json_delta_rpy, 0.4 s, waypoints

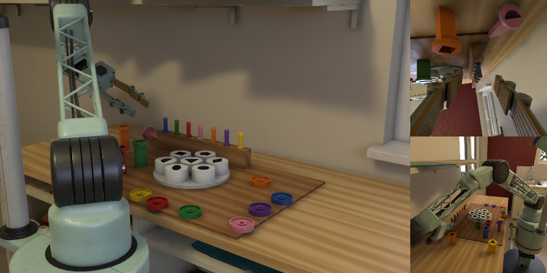R 667 517 1033, 17 -88 -44, 96 5 27, 70. Base. Camera -583 -811 1423, 75 60 -27, 63 -78 0

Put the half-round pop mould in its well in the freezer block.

{"arm": {"position": {"x": 62.0, "y": 42.9, "z": -37.4}, "rotation": {"roll": 12.9, "pitch": 4.4, "yaw": -4.3}}}
